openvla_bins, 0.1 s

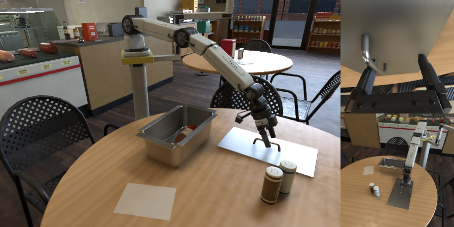R 373 96 819, 39 91 15, 58 -37 73, 68. Camera 475, -3 -90 -43

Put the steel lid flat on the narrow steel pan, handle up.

124 129 124 130 131 122 254
